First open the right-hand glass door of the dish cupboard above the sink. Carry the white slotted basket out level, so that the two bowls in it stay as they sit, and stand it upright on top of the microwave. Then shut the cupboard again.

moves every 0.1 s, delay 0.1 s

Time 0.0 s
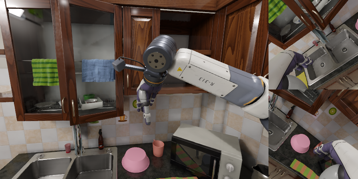C510 R513540352500600500485500599096t515488623i521606624m504606625r487607622l472604602e590526308 L398530324500600500515500401096t515512623i521394624m504394625r487393622l472396602e379517228 E491510

hold
E509507
E530522
E551538
E558543
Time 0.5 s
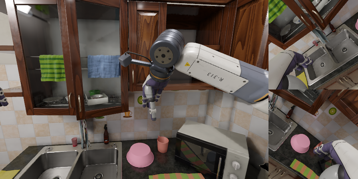C514 R525538351500600500495500600096t515488623i521606624m504606625r487607622l472604602e598524299 L408528334500600500505500400096t515512623i521394624m504394625r487393622l472396602e380515241 E497514

E543533
hold
hold
hold
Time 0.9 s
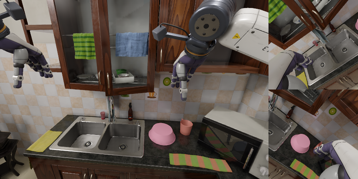C521 R543536347500600500509500600096t515488623i521606624m504606625r487607622l472604602e607522285 L425526347500600500491500400096t515512623i521394624m504394625r487393622l472396602e383513258 E505520

hold
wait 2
L498506500502500500500
L495514499504500500500
L490527498507500499500
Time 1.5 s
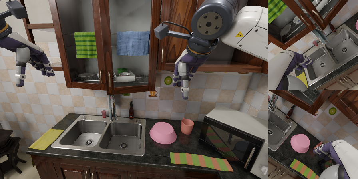C521 R543536346500600500510500599096t515488623i521606624m504606625r487607622l472604602e607522284 L425526347500600501490501401096t515512623i521394624m504394625r487393622l472396602e383513259 E506521

L486536497510500499500
L483547496512500499500
L482552496513500499500
L482556496514500498500
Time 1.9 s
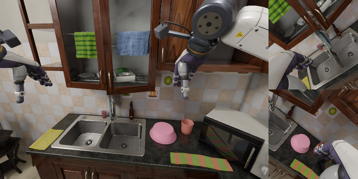C521 R543536346500600500510500599096t515488623i521606624m504606625r487607622l472604602e607522284 L420540347501599513490513401096t515512623i521394624m504394625r487393622l472396602e373527254 E506521

L482557496515501498500
L483556496515501499500
L482556497515500499500e506616492
L483551497513499499500
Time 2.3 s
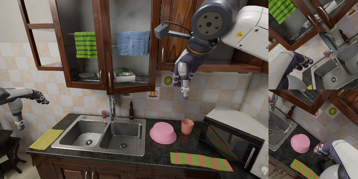C521 R543536346500600500510500599096t515488623i521606624m504606625r487607622l472604602e608522284 L413564346504593535490536407096t515512623i521394624m504394625r487393622l472396602e366577250 E506521

L485545497511499499500
L490533497508500499500
L493522498506500500500
L496512499503500500500
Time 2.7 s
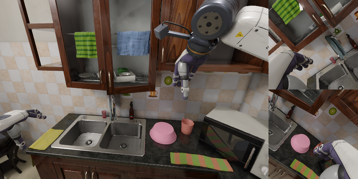C521 R543536346500600500510500599096t515488623i521606624m504606625r487607622l472604602e608522284 L408579345505588548491548413096t515512623i521394624m504394625r487393622l472396602e372600244 E506521

hold
hold
hold
hold
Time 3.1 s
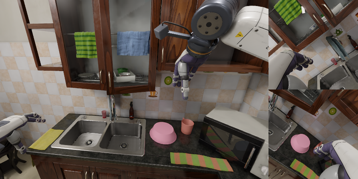C521 R543536346500600500510500599096t515488623i521606624m504606625r487607622l472604602e608522284 L407582345505586550491550414096t515512623i521394624m504394625r487393622l472396602e374604242 E506521

R499500500
R496502500500499502500
R489505500499498505500
R480510499498498508500e499503503
R470513498497497512500e497503504
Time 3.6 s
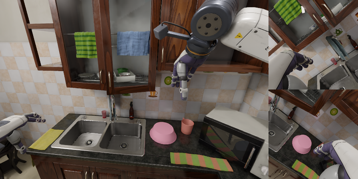C521 R542536346497600500509500600096t515488623i521606624m504606625r487607622l472604602e607523285 L407582345505587550491550414096t515512623i521394624m504394625r487393622l472396602e374604242 E506521

R461516495495496516500e497505505
R454517491493496521500e498509507
R447518486491496525500e497511509
R442517481488497528500e497512510
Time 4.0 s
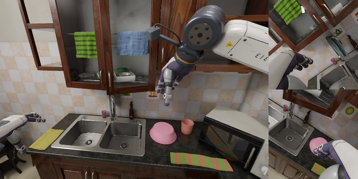C521 R526542344477597493503508600096t515488623i521606624m504606625r487607622l472604602e606524287 L407582345505587550491550414096t515512623i521394624m504394625r487393622l472396602e374604242 E506521

R438515476483498531500e496513511
R437511471479499533500e496515511
R437506466474501536500e495517511
R439499464469503537500e494518512
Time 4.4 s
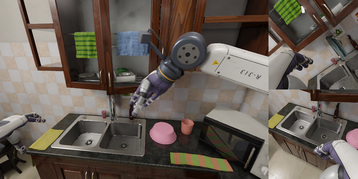C521 R501547334441577473493528596096t515488623i521606624m504606625r487607622l472604602e604529291 L407582345505587550491550414096t515512623i521394624m504394625r487393622l472396602e374604242 E506521

R444492464463505537500e494519512
R450486466458506537500e495521512
R458482471453508536500e494523512
R466480479449509534500e492523512
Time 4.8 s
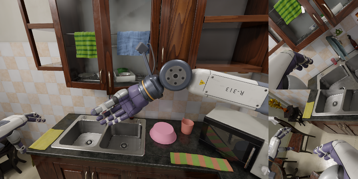C521 R475542318412512454472565570096t515488623i521606624m504606625r487607622l472604602e601538297 L407582345505587550491550414096t515512623i521394624m504394625r487393622l472396602e374604242 E506521

R473480488446510532500e493524511
R481483498443511529500e493524510
R487489506443511526500
R493497513442511524500
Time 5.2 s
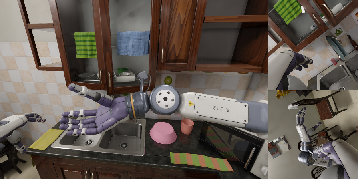C521 R466532315414455476449582526096t515488623i521606624m504606625r487607622l472604602e599545300 L407582345505587550491550414096t515512623i521394624m504394625r487393622l472396602e374604242 E506521

R497507518444511522500
R501516521444512519500
R503524522447512517500
R505530520451512514500
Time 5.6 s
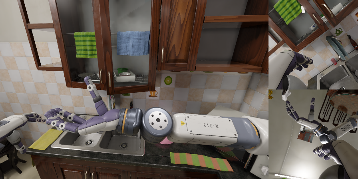C521 R465533324433434535426563476096t515488623i521606624m504606625r487607622l472604602e596554303 L407582345505587550491550414096t515512623i521394624m504394625r487393622l472396602e374604242 E506521

R506536517455511513500e493521504
R507537513459511510500
R508537509464511508500
R508536505468510507500e495512502
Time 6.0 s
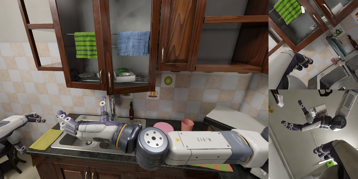C521 R468548332452461579412527460096t515488623i521606624m504606625r487607622l472604602e594562305 L407583345505587550491550414096t515512623i521394624m504394625r487393622l472396602e375605242 E506521

R507531503474509505500e496510502 Le498499500
R505526501479507504500e495509501
R504519500484506503500e497506501
R504516499489504502500
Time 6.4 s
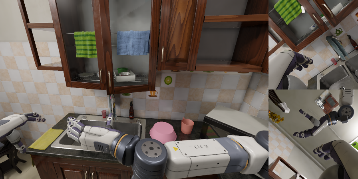C521 R471561335465491593406505465096t515488623i521606624m504606625r487607622l472604602e592567305 L407582345505587550491550414096t515512623i521394624m504394625r487393622l472396602e374604242 E506521

R502508499494502500500
R501503500498501500500
hold
hold
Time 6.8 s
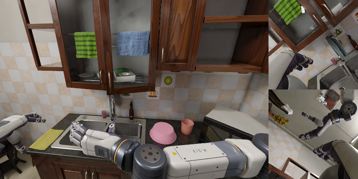C521 R472566334469500595405500469096t515488623i521606624m504606625r487607622l472604602e592568306 L407582345505587550491550414096t515512623i521394624m504394625r487393622l472396602e374604242 E506521

hold
B502500500
B508500500
B518500500
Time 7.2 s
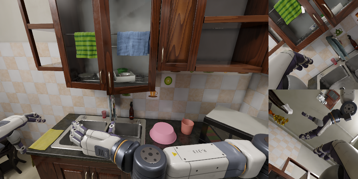C521 R472566335469500595405500469096t515488623i521606624m504606625r487607622l472604602e592568307 L407582345505586550491550414096t515512623i521394624m504394625r487393622l472396602e374604243 E506521

B529499499
B539499499
B548500499
B555499499
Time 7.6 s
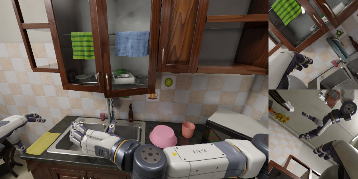C521 R472566334469500595405500469096t515488623i521606624m504606625r487607622l472604602e591568306 L407582345505586550491550414096t515512623i521394624m504394625r487393622l472396602e374604242 E506521

B561499499
B565500499
B567499498
B567499498
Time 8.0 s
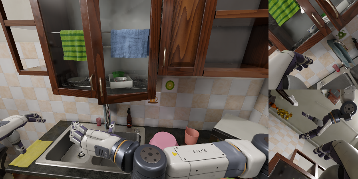C521 R472566334469500595405500469096t515488623i521606624m504606625r487607622l472604602e591568302 L407582345505587550491550414096t515512623i521394624m504394625r487393622l472396602e374604238 E506521

B566500499
B562500499
B558499499
B551499499
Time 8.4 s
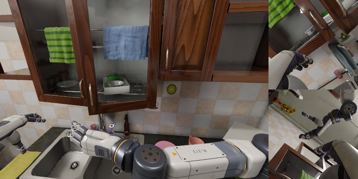C521 R472566334469500595405500469096t515488623i521606624m504606625r487607622l472604602e591568302 L407582345505587550491550414096t515512623i521394624m504394625r487393622l472396602e374604238 E506521

B543500499
B533500499
B523500499
B513500500
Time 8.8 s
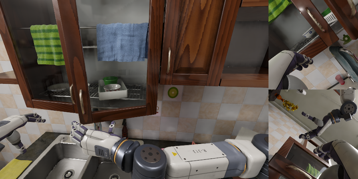C521 R472566334469500595405500469096t515488623i521606624m504606625r487607622l472604602e591568303 L407582345505587549491550414096t515512623i521394624m504394625r487393622l472396602e374604239 E506521

hold
hold
hold
hold
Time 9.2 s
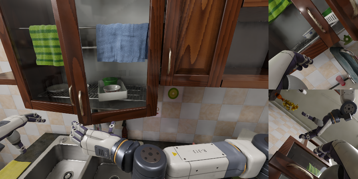C521 R472566335469500595405500469096t515488623i521606624m504606625r487607622l472604602e592568306 L407582345505586550491550414096t515512623i521394624m504394625r487393622l472396602e374604242 E506521

hold
hold
hold
hold
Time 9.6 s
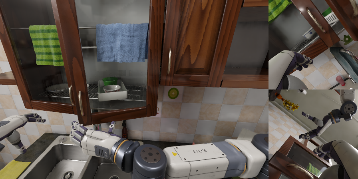C521 R472566334469500595405500469096t515488623i521606624m504606625r487607622l472604602e592568305 L407582345505587550491550414096t515512623i521394624m504394625r487393622l472396602e374604241 E506521

hold
R495499503t500510501i500490501m500489500r500489500l500492504
R489499508t500512501i500488501m500488500r500488500l500491505
R480497515t500513501i500487500m500488500r500489500
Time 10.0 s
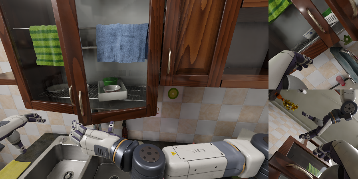C521 R471566335469500595405500469091t515493624i521599626m504600625r488600622l472600605e591568306 L407582345505587550491550414096t515512623i521394624m504394625r487393622l472396602e374604242 E506521

R473496519t500512500i500489500m500488500r500488500l501493503
R469496523t500512500i500488500m500488500r500488500l501491503
R470496524500499500500t500512500i500487500m500488500r500488500l500490502
R475497524t500511500i500488500m500488500r500488500l500487501
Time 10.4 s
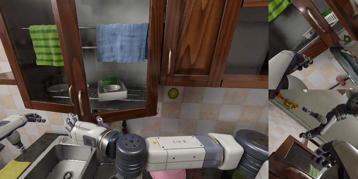C521 R461564343469500595405500469060t515509624i521584625m504585625r488585622l473589609e582567309 L407582345505587550491550414096t515512623i521394624m504394625r487393622l472396602e374604242 E506521

R480497524t500510500i500495500m500489500r500489500l500489500
R486498523t500507500i500495500m500495500r500495500l500496500
R489499522t500502500m500497500r500497500l500496500
R492500520t500499500i500499500
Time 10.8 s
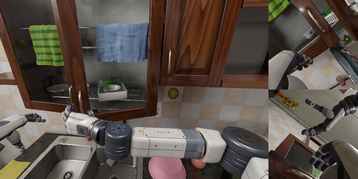C521 R453563352468500595405500468039t515520625i521574625m504574625r488574622l472578610e574566310 L407582345505587550491550414096t515512623i521394624m504394625r487393622l472396602e374604242 E506521

R493500518t500504499i500497499m500497499
R495500516t500500499i500499500m500499500
R496500514t500505500i500497500m500499500
R498500509t500508499i500496500m500498500
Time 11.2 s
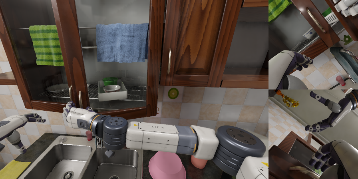C521 R451563360468500595405500468035t515521624i521572625m504572625r488573622l472575609e570565311 L407582345505587550491550414096t515512623i521394624m504394625r487393622l472396602e374604242 E506521

Rt500499500i500501500m500501500
Rt500497500i500502500m500501500
hold
hold
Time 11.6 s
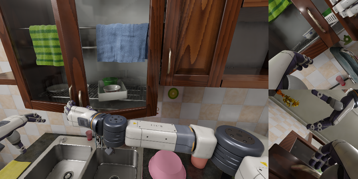C521 R450563361468500595405500468035t515522624i521572625m504572625r488573622l472575609e570565311 L407582345505587550491550414096t515512623i521394624m504394625r487393622l472396602e374604242 E506521

Rt500504500i500496500m500495500r500495500l500496500
hold
Ri500496500m500495500r500495500l500496500
Rt500503500i500496500m500495500r500495500l500495500
Ri500496500m500495500r500495500l500495500
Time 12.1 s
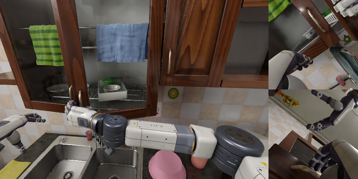C521 R450563361468500595405500468027t515526624i521568625m504567625r488568622l472571610e570565311 L407582345505587550491550414096t515512623i521394624m504394625r487393622l472396602e374604242 E506521

Rt500503500i500496500m500495500r500494500l500495500
Rt500503500i500496500m500495500r500494500l500494500
Rt500503500i500496500m500495500r500494500l500494500
Rt500503500i500496500m500495500r500494500l500494500
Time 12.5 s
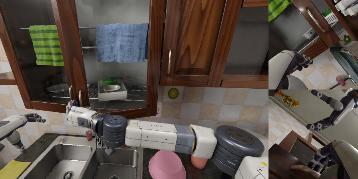C521 R450563361468500595405500468019t515528624i521563625m504561625r488561622l472565610e570565311 L407582345505587550491550414096t515512623i521394624m504394625r487393622l472396602e374604242 E506521

Rt500503500i500495500m500495500r500494500l500494500
Rt500504500i500495500m500495500r500494500l500494500
Ri500495500m500495500r500495500l500494500
Rt500504500i500495500m500495500
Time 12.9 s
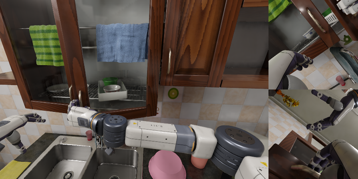C521 R450563361468500595405500468008t516532624i521557625m504554625r488553622l472556610e570565311 L407582345505587550491550414096t515512623i521394624m504394625r487393622l472396602e374604242 E506521

Rt499504500i500495500l501499499
Rt499504501i500495500
Rt500504501i500497500
R501500498t500505500
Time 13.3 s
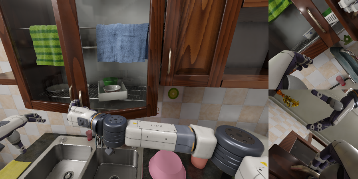C521 R450563361468500595405500468000t515536625i521552626m504550625r487551622l472555609e570565311 L407582345505587550491550414096t515512623i521394624m504394625r487393622l472396602e374604242 E506521

R503500493500499500500t501507498i500495498m500498499r500495499
R505500487500497500500t502519492i499488495m500495497r500497498
R509500479500495500500t504530486i498482492m501492496r501495498l500499500e516497498
R513500472500493500500t504532483i498482491m501493496r501495498l500498500e521496497
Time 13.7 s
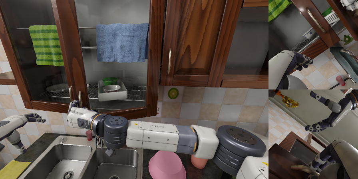C521 R452563357466500594406500466000t515540624i521550625m504547624r487550622l473555609e573565311 L407582345505587550491550414096t515512623i521394624m504394625r487393622l472396602e374604242 E506521

R517500465500491500500t504531484r501496498
R522500460499490500500t504530485i498482491r501496498l501497499
R527500456499489500500r501496498l501496499
R533500454500488501500
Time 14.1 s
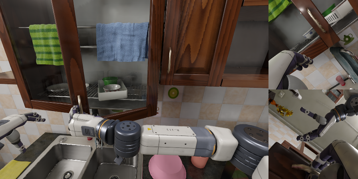C521 R458562343455500589411501455000t515541624i521549625m505546623r488549621l472555609e586563308 L407581345505587550491550414096t515512623i521394624m504394625r487393622l472396602e374603242 E506521

R537500454500487501500l501497499
R540500457499487500500
R542500461499487500500l501496499
R544500464499488500500l501497499
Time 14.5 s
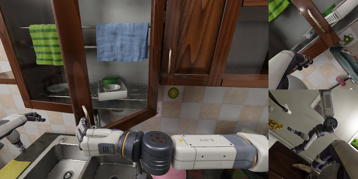C521 R472562325440500580420501440000t515541624i521549625m505546623r488549621l472555609e605562299 L407581345505587550491550414096t515512623i521394624m504394625r487393622l472396602e374603242 E506521

R547500467499488501500i499483492
R549500470499488501500
R552500473499487500500r501497499
R554500477499487500500t504530485
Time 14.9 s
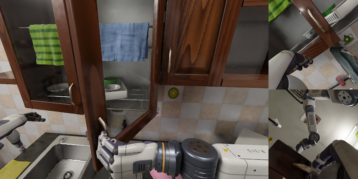C521 R488562312429499570430501429000t515541624i520549625m505546623r488548621l472555609e620560287 L407581345505587550491550414096t515512623i521394624m504394625r487393622l472396602e374603242 E506521

R555500480499487500500
R556500484499488500500
R557500488499487500500
R555500492499488500500
